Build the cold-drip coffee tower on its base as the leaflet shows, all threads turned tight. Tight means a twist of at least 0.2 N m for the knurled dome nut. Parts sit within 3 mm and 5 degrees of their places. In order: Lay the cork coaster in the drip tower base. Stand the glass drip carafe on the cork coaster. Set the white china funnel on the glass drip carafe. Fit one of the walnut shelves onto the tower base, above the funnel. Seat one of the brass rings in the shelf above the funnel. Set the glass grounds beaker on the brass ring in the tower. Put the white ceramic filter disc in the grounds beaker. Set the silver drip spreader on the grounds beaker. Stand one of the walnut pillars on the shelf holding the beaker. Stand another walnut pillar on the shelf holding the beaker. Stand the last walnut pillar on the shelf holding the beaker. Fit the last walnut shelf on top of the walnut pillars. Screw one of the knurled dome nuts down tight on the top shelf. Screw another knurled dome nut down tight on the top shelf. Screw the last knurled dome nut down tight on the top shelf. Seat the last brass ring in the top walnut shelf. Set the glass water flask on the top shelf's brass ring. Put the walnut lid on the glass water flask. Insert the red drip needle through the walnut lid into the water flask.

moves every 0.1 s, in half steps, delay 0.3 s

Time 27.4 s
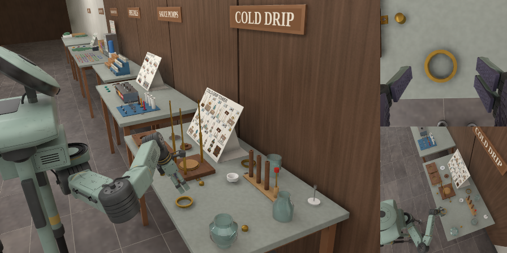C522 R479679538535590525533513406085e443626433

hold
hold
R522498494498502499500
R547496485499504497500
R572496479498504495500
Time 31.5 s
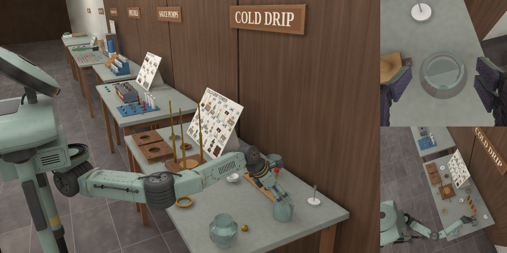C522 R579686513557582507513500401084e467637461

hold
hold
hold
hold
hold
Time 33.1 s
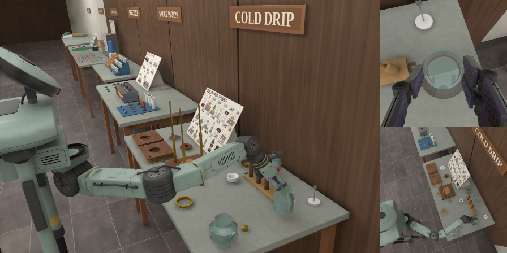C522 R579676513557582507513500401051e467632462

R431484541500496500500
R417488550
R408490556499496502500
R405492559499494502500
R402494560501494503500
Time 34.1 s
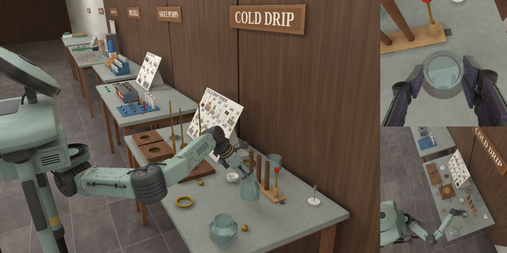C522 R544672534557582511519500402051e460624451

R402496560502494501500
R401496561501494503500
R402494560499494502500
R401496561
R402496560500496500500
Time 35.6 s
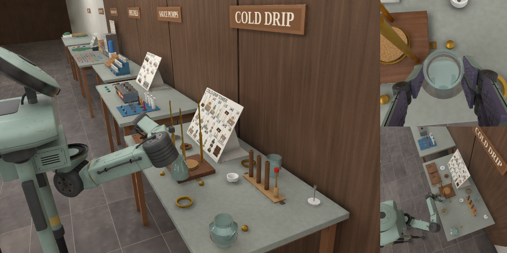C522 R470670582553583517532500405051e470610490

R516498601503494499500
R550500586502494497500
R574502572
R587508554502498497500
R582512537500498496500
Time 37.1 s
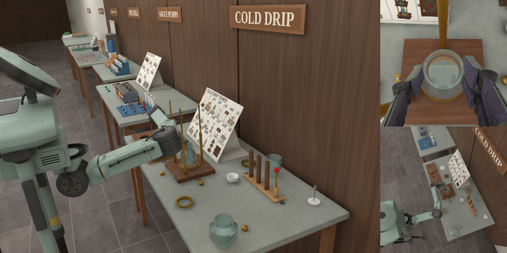C522 R484674619553582521538500407051e471621518

R501508498
R500506500
R500504500
hold
hold
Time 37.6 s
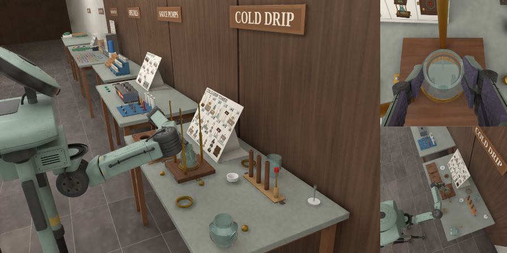C522 R484676619553582522538500407051e472622518

R500500500500500500517
hold
hold
hold
hold
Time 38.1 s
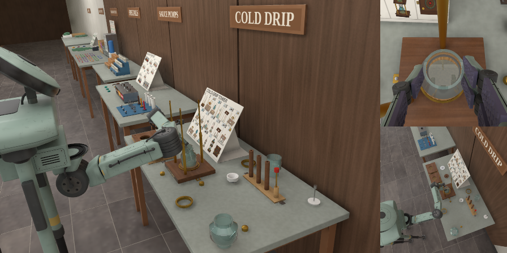C522 R484677619553582522538500407054e472622518

hold
R493490496
R482472492
R468458487
R457454483
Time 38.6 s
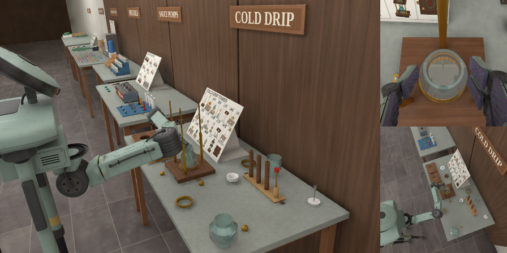C522 R484676619553582522538500407068e472622518

R447462472499500502500
R436478459498502503500
R440496443498502503500
R460508429498500503500
R486518414497500505500
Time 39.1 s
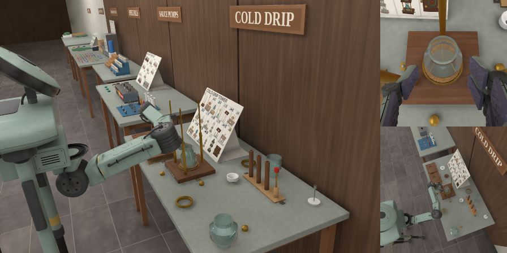C522 R472666613553582522538500407068e470615514

R515526405497500505500
R542530405
R559530412498498503500
R571530423
R584532437496498502500
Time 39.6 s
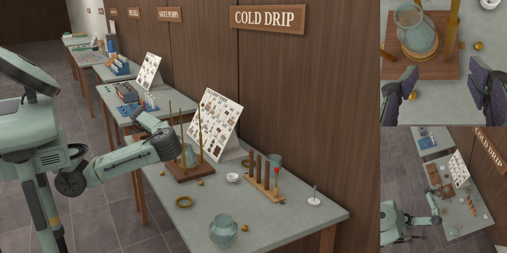C522 R471671591551584521538500407068e472617494

R594532456498500503522
R603532476498500503500
R605532493
R605532504
R602532514500502500500
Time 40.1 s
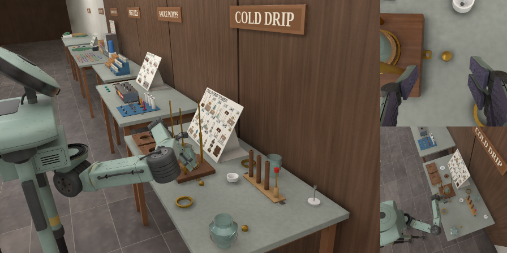C522 R493679577548586520539500408075e471624475

R605534518
R599534519502500501500
R592532520500500500500
R574526519
R556522515
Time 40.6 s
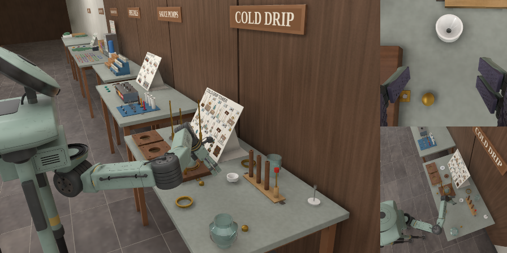C522 R520688579546587519539500408090e473632479

R532514509
hold
hold
hold
hold
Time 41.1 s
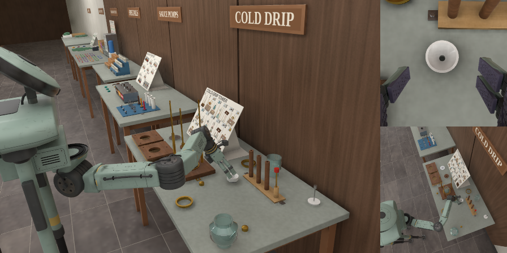C522 R533693582546587519539499408090e475636485

R509516505
R518532508
R522544510501500503500
R521544512
R519538511
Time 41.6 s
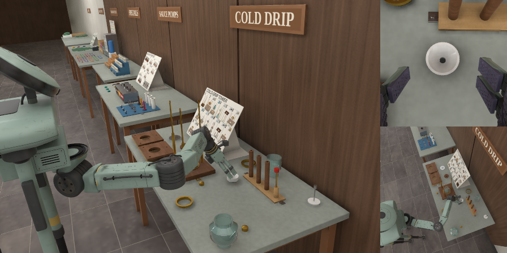C522 R534696583547586519538499408090e475638487

R516530509
R509518505
hold
hold
hold
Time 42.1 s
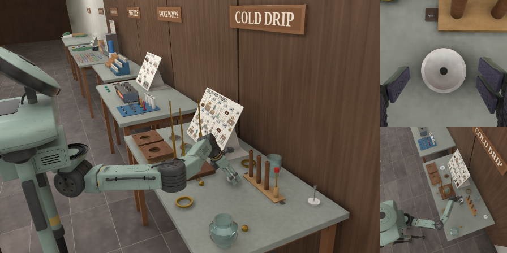C522 R539705586546587519539500408090e476643491

hold
R501500498500502500460
R500500500500502500460
R500500500500500500460
hold
hold
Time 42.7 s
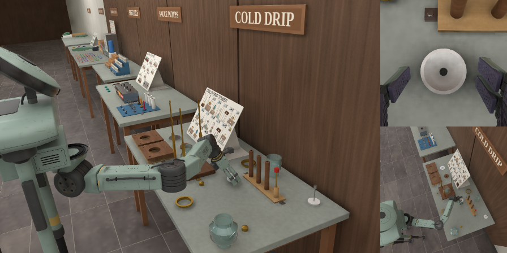C522 R539705585546587519538500407083e476643491

hold
hold
hold
hold
hold
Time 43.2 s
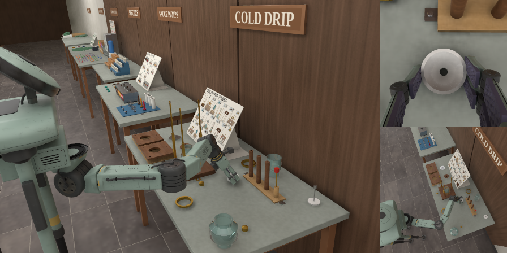C522 R539705585546587519538500408055e476643491

R500488500500500500490
R500468500
R500452500
R500452500
R500466500
R500484500
hold
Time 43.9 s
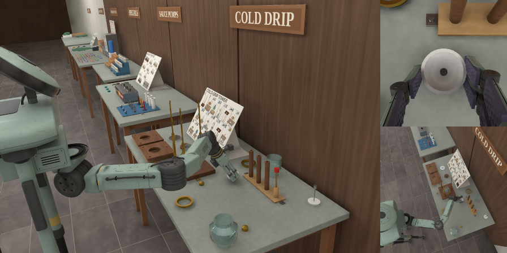C522 R539698585546587519538500408054e475639490

hold
R494476510
R485450522500502500500
R475426536499504502500
R468414544498506503500
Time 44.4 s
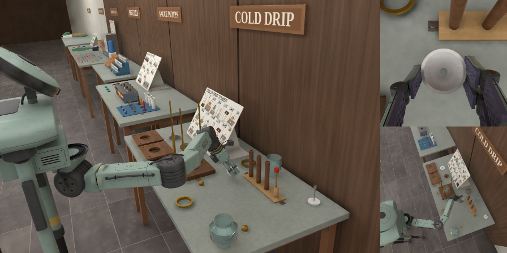C522 R539695585546587519538500408054e475637491

R463408550497506505500
R456406553497506505500
R449410554494506506500
R441420556492508507500
R428436554490506506500
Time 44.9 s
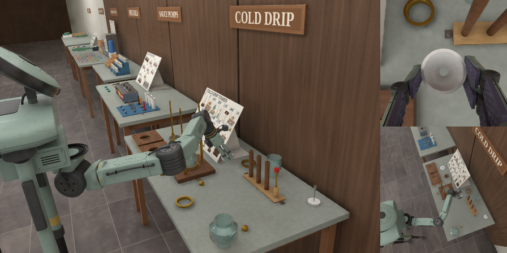C522 R531674596544588516534500406054e474625502

R419454551491504504500
R413472545493502501500
R412488542497500498500
R415506537500498496500
R417520533504496493500
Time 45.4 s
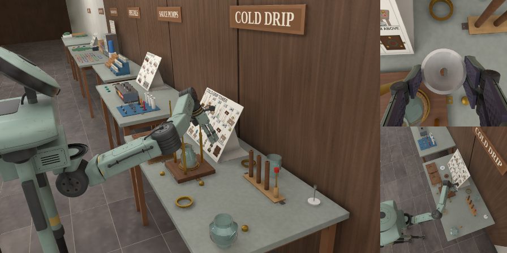C522 R513657610541591508530495405054e469615519

R420534528509490492500
R429542520514486492500
R448546510512488495500
R470538504508492498500
R488522500
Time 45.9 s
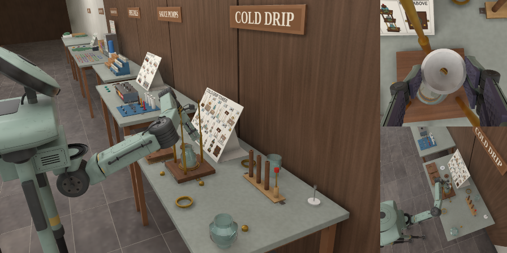C522 R491661619546588513534496406054e469615520

hold
hold
hold
R497504501499500502500
R497508501
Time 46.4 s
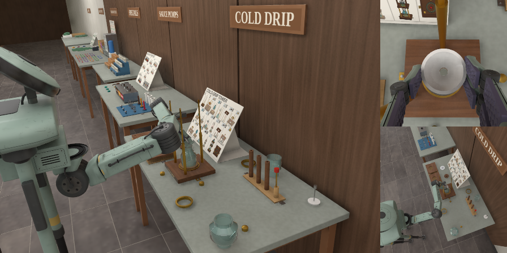C522 R485668619547586520538500408054e470618518

hold
hold
R500502500
R500508500
R499510502
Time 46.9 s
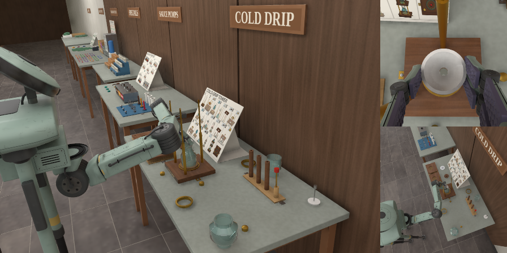C522 R485669619546587519538500408054e471618518

R499510502
R499510502
R499510502
hold
R498502499
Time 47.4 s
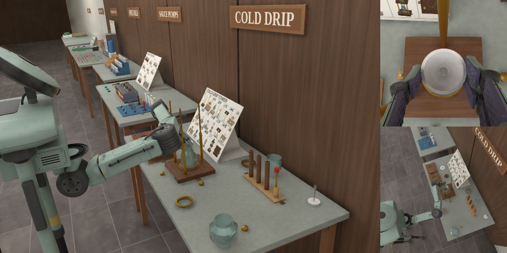C522 R485671620546587519538500408054e471619519

hold
hold
R500502500501500503517
hold
R502502501500500500500
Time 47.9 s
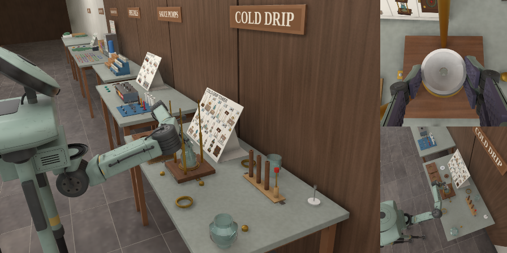C522 R485672620546586519538500408054e471620519

R500500500
hold
hold
R498496499
R489478496
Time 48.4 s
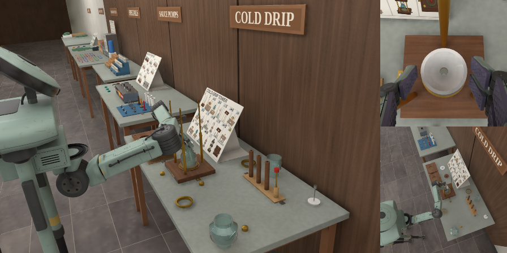C522 R485672620546587519538501408072e471620519

R478460490
R465452485499500502500
R453456482498500503500
R435478481497498505500
R422500488495498509500
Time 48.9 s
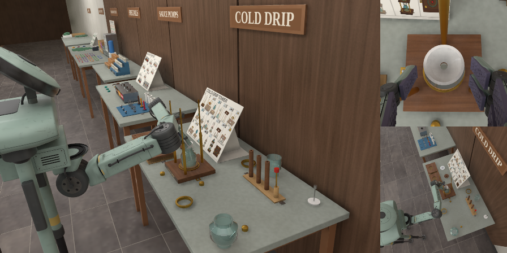C522 R480665618546587520538501408072e470616517

R414522509494500510500
R411536535492500514500
R420548556491500516500e484534585
R433552570490500517500e478540591
R444556583492500518500
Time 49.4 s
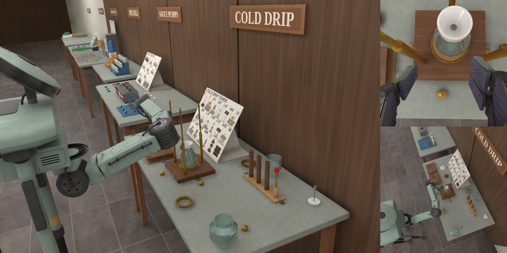C522 R460666618539591516539500408072e468615524

R456556590493500521500
R467558591492500523500
R473560593492502523503
R478558588494502522500
R483552575496500519500
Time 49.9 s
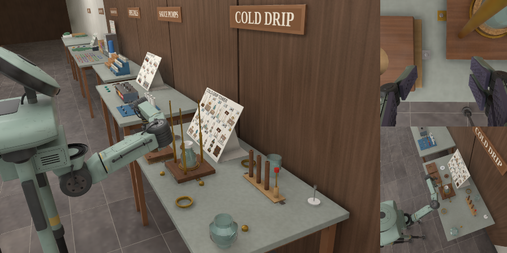C522 R447680639522597508539499408072e460626548

R490542559498500512500
R493532540498500508500
R498516520
R501506507502500501500
hold
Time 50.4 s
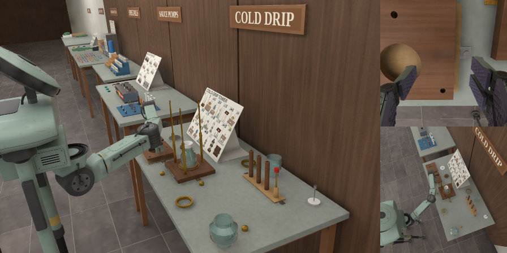C522 R442693657507600502538499407075e446635566

hold
hold
hold
R502520501
R502542501
R503552499
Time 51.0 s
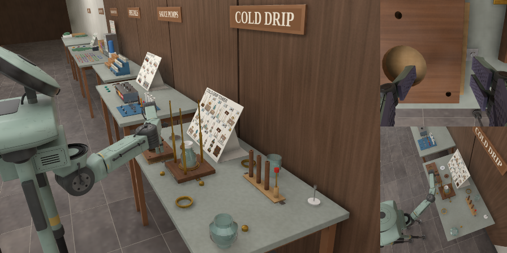C522 R442694658506600502538500407075e445636567

R503542499
R502524501
hold
hold
R501498498500500500473
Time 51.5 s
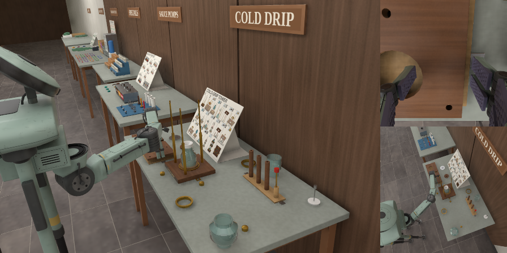C522 R443703658506600502538500407075e446641567

hold
R500500500
hold
hold
hold
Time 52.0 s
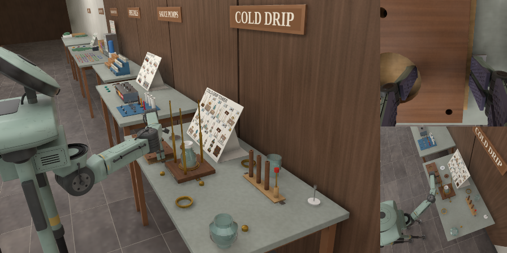C522 R443704658506600502538500407064e446641566

hold
hold
R500496500500500500490
R500476500
R500452500
R499434497
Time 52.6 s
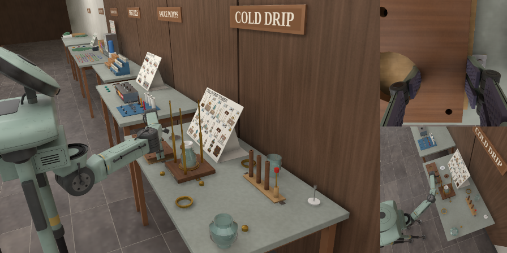C522 R443704658506600502538500408055e446641567

R499426490502498501500
R497414477
R495402465499496502500
R492402454497494501500
R490402448497494501500
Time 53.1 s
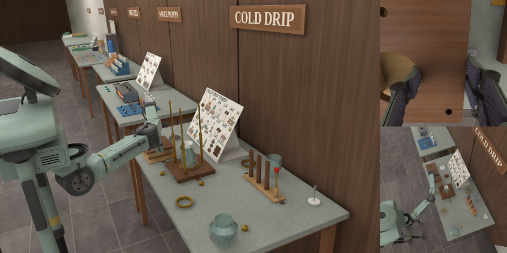C522 R442690657506600503539500408055e447632564

R489402443499494502500
R489404443498494503500
R488404440e517460461
R488404440499496502500
R491404440501496503500
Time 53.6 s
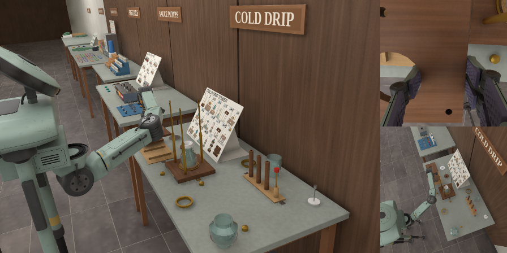C522 R440664644506600502543499410055e453619554

R493406439
R498406439501500503500
R502404439503500502500
R507402439506502501500
R509404443506504501500
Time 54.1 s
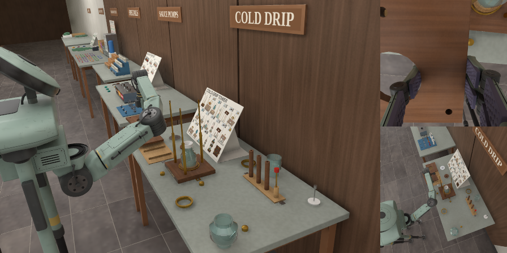C522 R438640628504600502546500411055e457608543

R509410448506504501500
R508420457506504501500e498472467
R508434465507504499500
R504454477504502500500
R501476489
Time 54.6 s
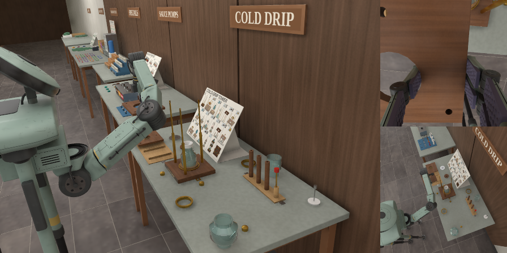C522 R439616613504600507544505411055e457597532

hold
hold
hold
B501500500
B507498500
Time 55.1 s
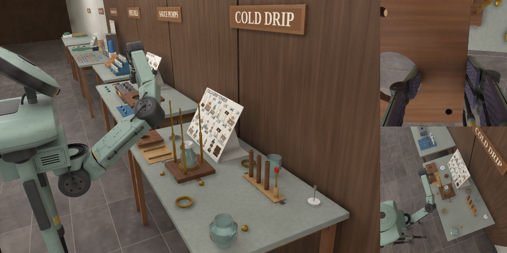C522 R440608609504599510543507410055e456595529

B519494500
R504500500502500501500 B534489500
R507502499 B546486499
B555484499
B559483499
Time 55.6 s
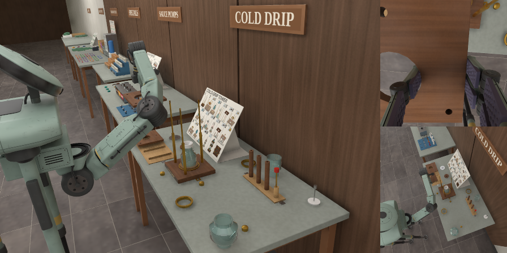C522 R447607610504599510543507410055e464595530

B559482499
B556483499
B549485499
B538489499
B525493499
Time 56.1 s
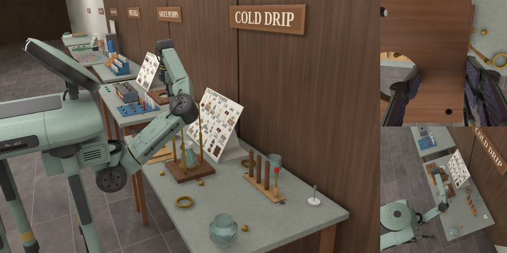C522 R479608613504599510543507410055e495595533

B512497500
hold
hold
hold
hold
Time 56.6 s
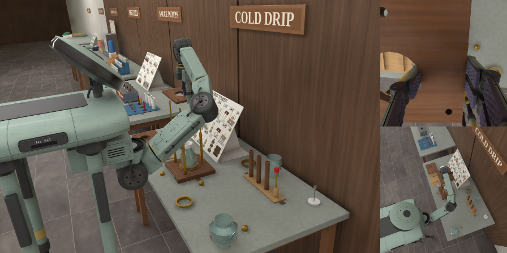C522 R492608614503599510543507410055e507595534

hold
hold
R507508479498504499500
R515518460494506499500e512498466
R517520457490506497500e508492461
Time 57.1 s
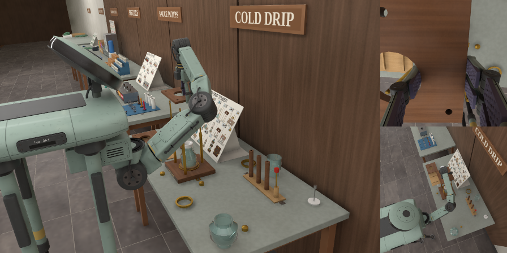C522 R491608614504599510543507410055e507595534

R511516467489506499500e501488473
R505508482e499492486
hold
hold
hold
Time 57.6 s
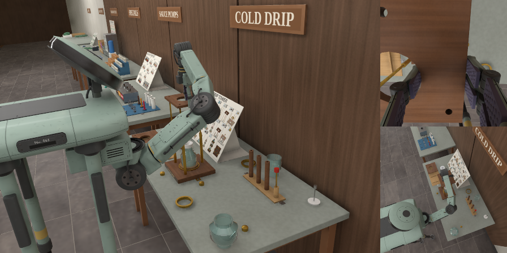C522 R494612606506600503538500408055e509594527

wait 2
R497500501
R497502501501500498500
R497506501
R500508500
R500510500500500500500
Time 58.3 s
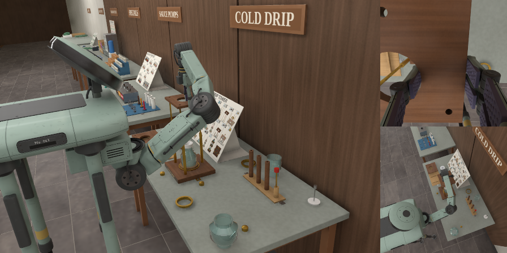C522 R494612606506600503538500408055e509594527

R500510500
hold
hold
hold
R500520500
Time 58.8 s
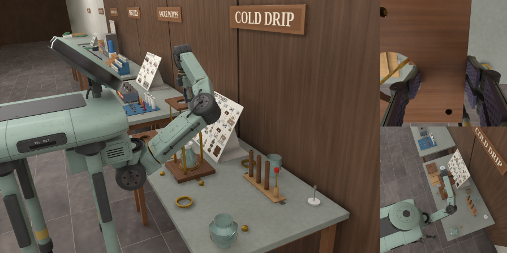C522 R494615606507600502538499408055e509595527

R500542500
R503558499
R500562500
R500564500
R500566500
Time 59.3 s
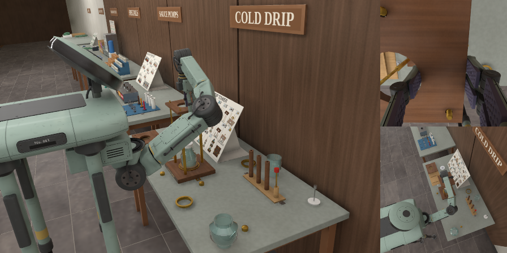C522 R494622606507600502538499408055e512598525

R500564500
R500564500e519536495
R500564500
R500564500
R503584499
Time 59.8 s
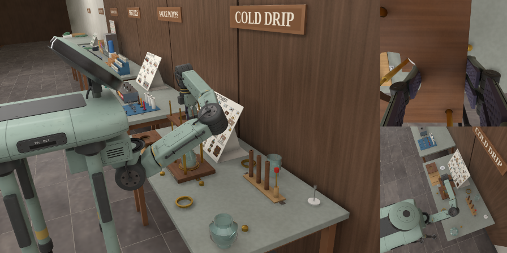C522 R494640606507600502538499408055e516606523

R504504505500500500500
R508502507502500497500
R510502508503500495500
hold
hold
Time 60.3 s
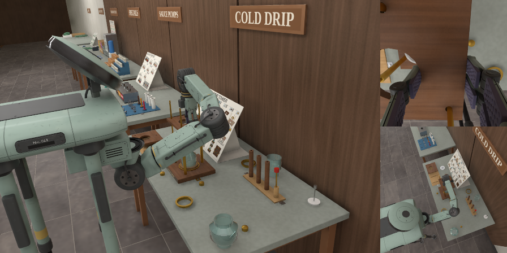C522 R493641606502600500538499408055e517608524

R504502505
R505502503
R503502502
R502500501
R500500500
hold
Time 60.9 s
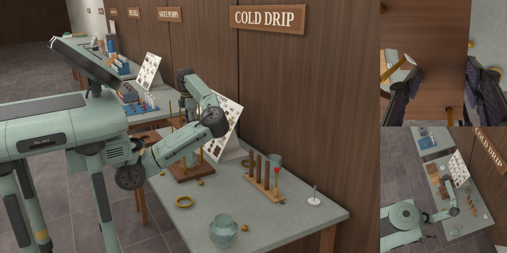C522 R493641606503600500538499408055e517607524

R501500498503500499500
hold
R501500498503500502500
hold
R501500498503500504500
R500500500
hold
